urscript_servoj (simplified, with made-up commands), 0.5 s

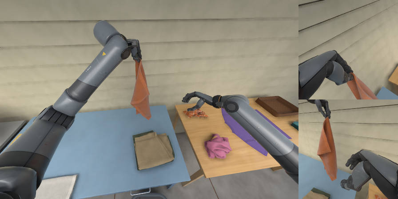R joints 1 61 -1 122 85 -46 17, 541 -225 1265, 6 61 -79, 94 24 26, 44, tips 17 17 124, 26 77 125, 6 77 125, -15 77 121. L joints 60 36 -28 101 39 -74 41, 695 57 1478, 33 -26 -91, -90 21 -39, 0, tips 15 -36 124, 24 -50 125, 6 -50 125, -13 -48 121. Torso joints 927. Base. Head 0 43. Camera 133 0 1687, 73 0 -68, 0 -100 0
right: servoj([0.0110, 1.0665, -0.0243, 2.1368, 1.4797, -0.7980, 0.2966])
right: rq_move(138)
right: set_thumb([0.017, 0.017, 0.124])
right: set_index([0.026, 0.077, 0.125])
right: set_middle([0.006, 0.077, 0.125])
right: set_ring([-0.015, 0.077, 0.121])
left: servoj([1.0438, 0.6314, -0.4838, 1.7631, 0.6838, -1.2911, 0.7230])
left: rq_move(255)
left: set_thumb([0.015, -0.036, 0.124])
left: set_index([0.024, -0.050, 0.125])
left: set_middle([0.006, -0.050, 0.125])
left: set_ring([-0.013, -0.048, 0.121])
set_torso([0.927])
set_base([0.000, 0.000, 0.0000])
set_head([-0.0003, 0.7499])

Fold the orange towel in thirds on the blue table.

right: servoj([0.0098, 1.0667, -0.0234, 2.1378, 1.4795, -0.7976, 0.2969])
right: rq_move(139)
right: set_index([0.027, 0.077, 0.125])
right: set_middle([0.006, 0.077, 0.124])
right: set_ring([-0.016, 0.077, 0.121])
left: servoj([1.0439, 0.6318, -0.4833, 1.7640, 0.6843, -1.2917, 0.7229])
left: set_thumb([0.021, -0.068, 0.110])
left: set_index([0.022, -0.031, 0.116])
left: set_middle([0.006, -0.040, 0.120])
set_base([0.000, 0.000, 0.0004])
